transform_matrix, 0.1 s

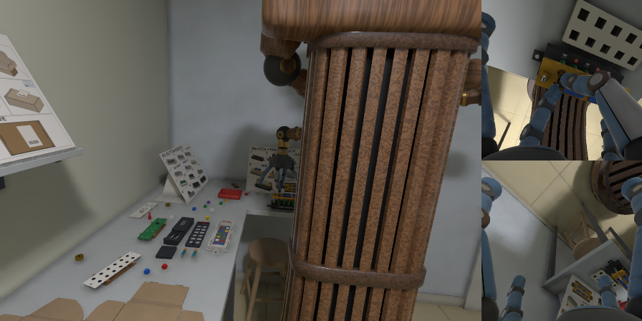R 429 -350 287, 0 0 -100, 0 100 0, 195, tips 0 -110 179, 109 0 179, 0 109 179, -109 0 179. L 484 179 112, 0 0 -100, 91 -42 0, 4, tips 0 11 179, 116 0 177, 0 -12 178, -117 0 176. Base. Camera -856 294 553, 97 7 -23, 9 -100 4
right matrix: -1.000 0.001 -0.001 0.429 0.001 1.000 -0.001 -0.350 0.001 -0.001 -1.000 0.287; gripper: 0.195; thumb: 0.000 -0.110 0.179; index: 0.109 0.000 0.179; middle: 0.000 0.109 0.179; ring: -0.109 0.000 0.179
left matrix: 0.417 0.909 -0.002 0.484 0.909 -0.417 0.003 0.179 0.002 -0.003 -1.000 0.112; gripper: 0.004; thumb: 0.000 0.011 0.179; index: 0.116 0.000 0.177; middle: 0.000 -0.012 0.178; ring: -0.117 0.000 0.176
base: 0.000 0.000 0.000

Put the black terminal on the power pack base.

right matrix: -1.000 0.001 -0.001 0.428 0.001 1.000 -0.001 -0.350 0.001 -0.001 -1.000 0.287
left matrix: 0.418 0.908 0.002 0.484 0.908 -0.418 0.006 0.180 0.006 -0.001 -1.000 0.109; gripper: 0.000; thumb: 0.000 0.004 0.174; middle: 0.001 -0.001 0.172; ring: -0.116 0.000 0.176
